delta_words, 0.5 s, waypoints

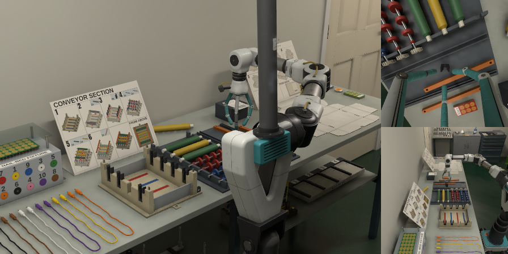R 207 934 2225, 0 100 0, 19 0 98, 47, tips 0 -30 200, 26 15 200, -26 15 200. Base. Camera 1033, 0 39 92, 100 -1 0

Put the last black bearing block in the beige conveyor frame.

R right 1 down 13 away 1 tipaway 0 close 1t500501500i499499500m500500500 B500500500
